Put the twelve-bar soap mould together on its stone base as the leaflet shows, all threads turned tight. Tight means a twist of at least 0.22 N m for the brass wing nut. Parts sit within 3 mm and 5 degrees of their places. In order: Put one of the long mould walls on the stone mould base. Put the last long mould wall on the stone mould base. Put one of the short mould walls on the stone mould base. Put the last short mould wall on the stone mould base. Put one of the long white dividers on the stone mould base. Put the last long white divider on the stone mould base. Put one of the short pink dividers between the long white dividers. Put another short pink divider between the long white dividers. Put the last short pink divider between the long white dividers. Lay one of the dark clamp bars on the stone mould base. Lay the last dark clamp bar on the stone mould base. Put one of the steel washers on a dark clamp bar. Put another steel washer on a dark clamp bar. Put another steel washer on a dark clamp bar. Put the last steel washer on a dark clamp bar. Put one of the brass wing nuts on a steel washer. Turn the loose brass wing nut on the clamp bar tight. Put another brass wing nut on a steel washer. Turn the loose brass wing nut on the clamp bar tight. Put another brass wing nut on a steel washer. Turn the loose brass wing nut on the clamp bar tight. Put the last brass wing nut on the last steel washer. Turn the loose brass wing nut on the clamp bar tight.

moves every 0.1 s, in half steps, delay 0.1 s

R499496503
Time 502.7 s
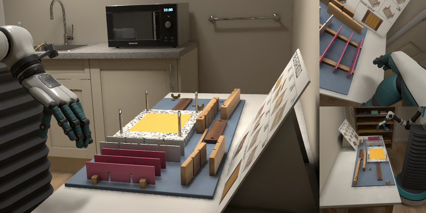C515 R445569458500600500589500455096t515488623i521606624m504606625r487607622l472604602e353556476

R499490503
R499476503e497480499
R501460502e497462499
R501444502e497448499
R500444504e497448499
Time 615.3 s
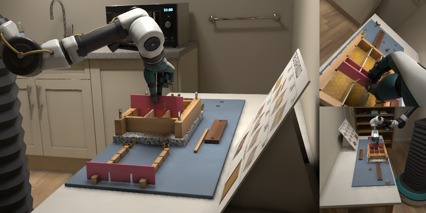C515 R493571543502600506523493597000t515540624i523553625m507553625r490542556l478542551e410534513

R497504499
R498504501
R498504501
R499508503
R497510503
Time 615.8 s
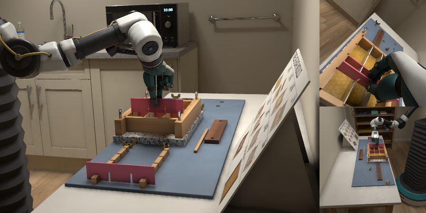C515 R493573543503600507523493597000t515540624i523553625m507553625r490542556l478542551e410534513

R496508501
hold
hold
Rt502514496r499501499
hold
R499502503
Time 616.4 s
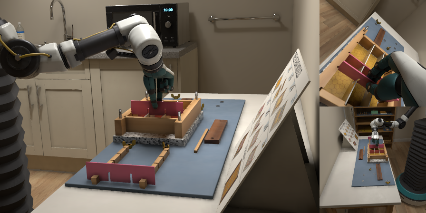C515 R493574543503600507523493597000t515540624i523553625m507553625r490542556l478542551e410534513

R499516503
R497526503
R496526501
R496518501
R498508501
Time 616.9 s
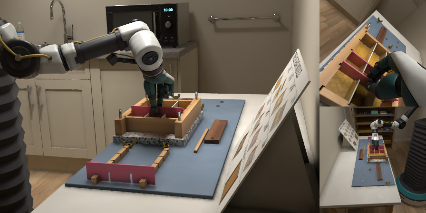C515 R493579543503600507523493597000t516540625i523554625m507553625r489543556l478542551e409534514

hold
hold
hold
R496508501
R498516501t501510496i499495498m499494497
R496516501t500503499i500498499m499498499
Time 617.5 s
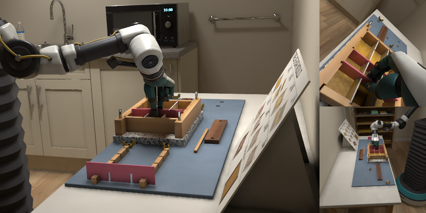C515 R493582543503600507523493597000t516540625i523554625m507553625r489543556l478542551e409534514

R499504503t500499500i500501500m500501500
Rt500497500i500503500m500503500
R498498501t500495500i500505500m501505500
Rt500493500i500506500m500507500r500498504l501498503
Rt500496500i500503500m500505500r500499504l500499503
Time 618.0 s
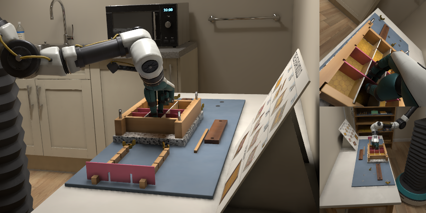C515 R493583543503600507523493597005t516537625i523557625m507556625r489543556l478542551e410534515

Rm499502500r500498507l500499504
R498480501
R498452501r500500504l501498504
R494424490t499497500i500503500m500502500r500500502
R488412468498500501500r500500502l501499503
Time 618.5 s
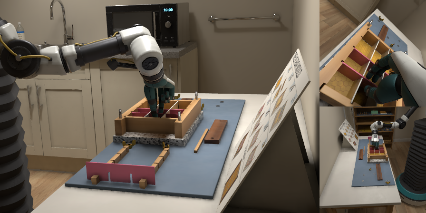C515 R493578543503600507523493597013t516533625i523560625m506561626r490540564l478539557e409534513

R483420440t500498500
R478446416
R475472402499502503500
R474488394497502503500
R474494394
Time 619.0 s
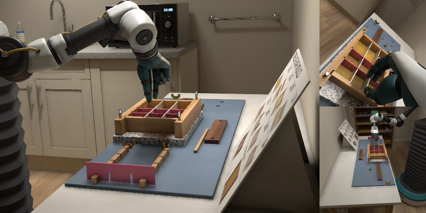C515 R488564524503600505524494597018t515530625i524563625m507563626r490540566l479539559e406531493

R473496392498500501500
R471496393498502501500
R473498392496502501500
R473498392
R474496394498502501500
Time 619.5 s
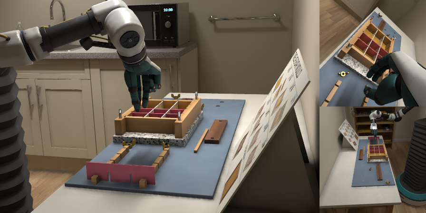C515 R482564497502600503525497597018t515530625i524563625m507563626r490540566l479539559e398521470

R474496394496502501500
R474496394
R474500394
R473506399498502501500
R477520414
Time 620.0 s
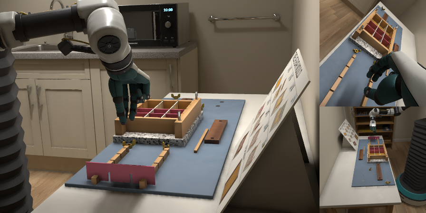C515 R476565470501600501526498596018t515530625i524563625m507563626r490540566l479539559e394509458

R482540438496500501500
R489554466
R495560487498500501500
R498544501
R500520504
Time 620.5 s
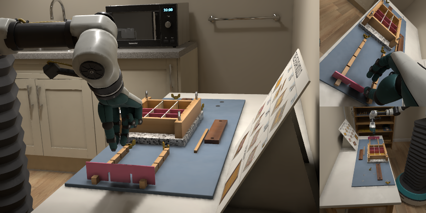C515 R473577458500600500527500596018t515530625i524563625m507563626r490540566l479539559e397512462

hold
R496496501
hold
R496500501t500501500m500499500
R497516503t500506499i500499500m500497499
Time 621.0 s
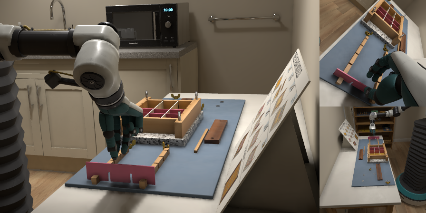C515 R473578458500600500527500596018t515530625i524563625m507563626r490540566l479539559e397513463

R495534504t500503500i500497500m500498500
R496542506t500505499i500498500m500498499
R497536503t500503500i500497500m500496500
R497522503t500503500i500496500m500495500
Rt500503500i500496500
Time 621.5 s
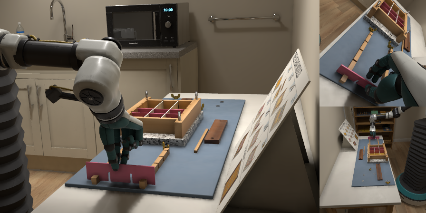C515 R472587458500600500527500596008t515536624i524560625m507558625r490540566l479539559e401516468

R496498501t500503500i500496500m500495500
Rt500503500i500496500m500495500
Rt500503500i500495500m500497500
Rt500499500i500495500m500501500
Rt500503499i500499500m499497499
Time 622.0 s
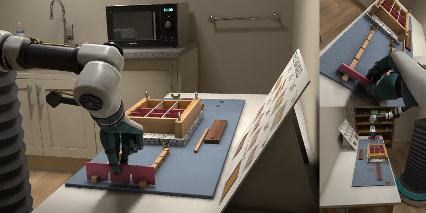C515 R472588458500600500527500596001t515538625i524554626m507554626r490540566l479539559e401516468

R499488503t501509496i499498498m499494497r500500498l500500499
R499470503t501515494i498496497m499492496r500500497l501500497
R498448501t501515495i498495498
R496428501t501513496i499495498r500500497l501501497
R496416501i499494498r500500497
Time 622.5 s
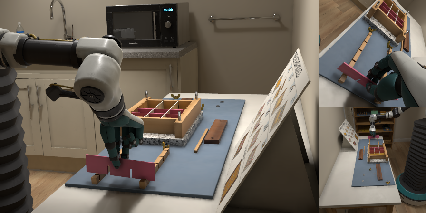C515 R473581458500600500527500596000t515540624i523554625m506553625r490540563l479539556e397513463

R495410504i499493497l500501498
R497418503r500501497l500500498
R497432503
R497456503r500501497l500501498
R499478503
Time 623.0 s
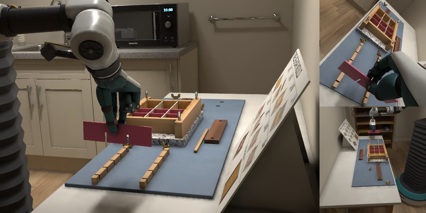C515 R472564458500600499527500596000t515540624i523554625m506553625r490541559l479540553e393505455

R499492503
Rr500501499l500501499
hold
hold
Rr500501499 B504505500
B510514500
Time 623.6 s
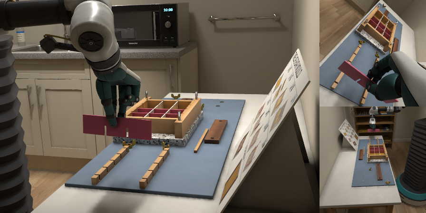C515 R472562458500600500527500596000t515540624i523554625m506553625r490542557l478542551e393503454

B516523500
B522532500
R502494512 B528540500
B532546499
B535549499
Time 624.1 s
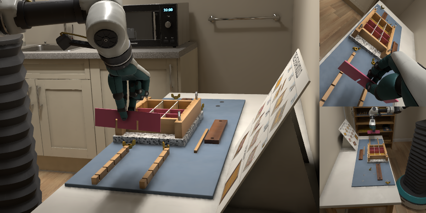C515 R479561478500600500527500596000t515540624i523554625m506553625r490543556l478542551e400503476

B537552500
B537552500
B536552499
B534548499
B530543500
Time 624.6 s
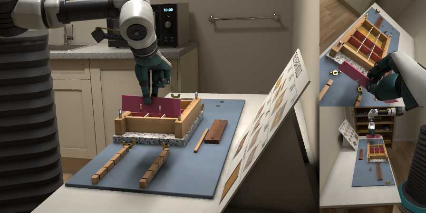C515 R492562510500600500527500596000t515540624i523554625m506553625r490543556l478542551e413503509

B526537500
B521529500
B515520500
B508511500
hold
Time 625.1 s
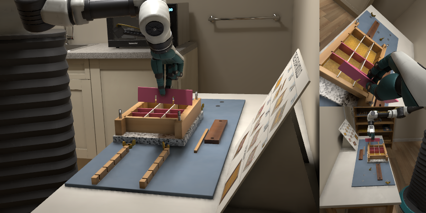C515 R499562529500600500527500596000t515540624i523554625m506553625r490543556l478542551e419503525

hold
hold
hold
hold
hold
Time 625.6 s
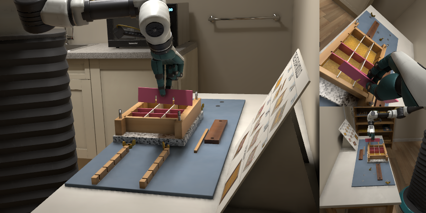C515 R499562528500600500527500596000t515540624i523554625m506553625r490543556l478542551e419503525

hold
hold
hold
R498500527502498499500
R498502555
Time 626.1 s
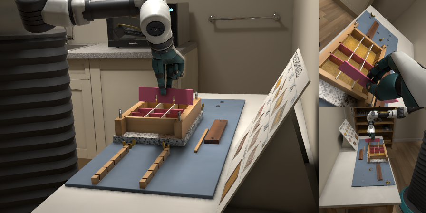C515 R499562529500600500527500596000t515540624i523554625m506553625r490543556l478542551e419503525

R497506581503496497500t500512496
R497508591505496496500
R495510598505496496500
R497510598505496496500
R498510600505494496500
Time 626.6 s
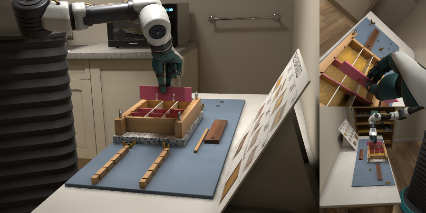C515 R499564550503600503524496597000t515540624i523554625m506553625r490543556l478542551e416510527

R498512593506494498500
R500518571506496498500
R498524546
R500518522
hold
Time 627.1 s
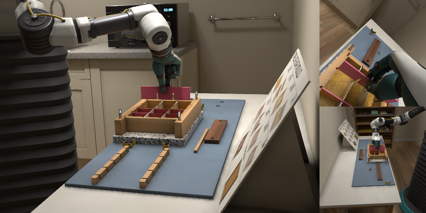C515 R499569567504600507521492598000t515540624i523554625m506553625r490543556l478542551e416520535

hold
hold
R499500503
R499504503497500499500
R499506503
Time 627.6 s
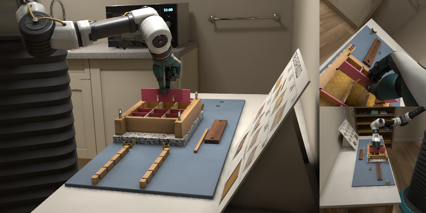C515 R499570568504600507521492598000t515540624i523554625m506553625r490543556l478542551e416520535

R499504503
R499504503
R498504501
R498508501
R499512503
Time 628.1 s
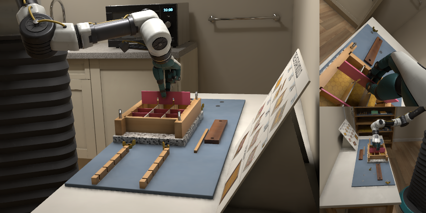C515 R499573567505600506521493598000t515540624i523554625m506553625r490543556l478542551e416522536

R499508503
hold
hold
R498510501
R498524501
R499530503
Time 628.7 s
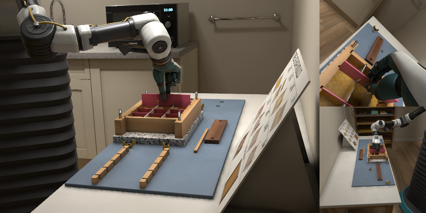C515 R499576567505600506521493598000t515540624i523554625m506553625r490543556l478542551e416524538

R499524503
R499514503
hold
hold
hold
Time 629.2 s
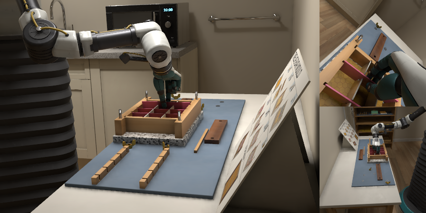C515 R499580568505600506521493598000t515540624i523554625m506553625r490543556l478542551e416525540

R498508501
R496518501t499509496i499495498m500495497
R499516503t500503499i500498499m500498499
Rt500499500i500501500m500501500
Rt500497500i500503500m500503500
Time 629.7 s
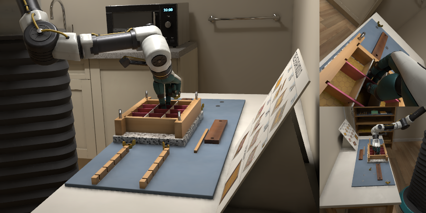C515 R499583568505600506521493598000t515539624i524555625m506554625r490543556l478542551e416527542

R498500501t500495500i500505500m500505500
Rt500494500i500506500m500507500r500500503l501498502
Rt500496500i500503500m500505500r500499504l500499503
Rm500502500r500498507l501498506
R499480503500502500500t500489500i500511500m500511500
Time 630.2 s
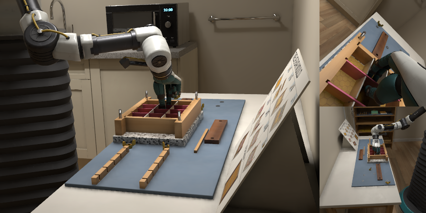C515 R499584567505600506521493598012t515533624i524560625m506561625r490541561l478540555e416527542

R503452501500506500500t500478500i500522500m500522500r500501503l500500502
R511442496498514501500m500519500r500500502l500500502
R520456490498526501500i500511500
R529478487498536501500t500496500
R531490486501540502500r500499501l500500501
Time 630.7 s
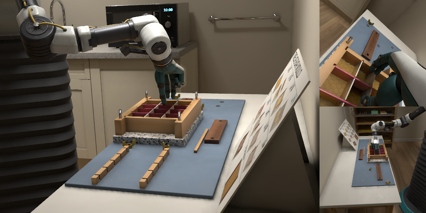C515 R503575566505600504536494593056t515511624i524582625m506582625r490541565l479539559e415523537

R533496485500540500500
R530496484498538501500
R531496486498538501500r500500501
R531496486498538501500
R531498486498540501500
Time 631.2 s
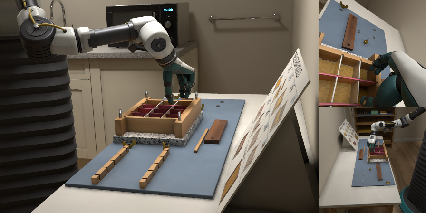C515 R511574561505600502565495576056t515511624i524582625m506582625r490540566l478539559e415524539

R531498486498540501500
R531496486498538501500
R531496486499538503500
R533496485501538502500
R531498486500538500500
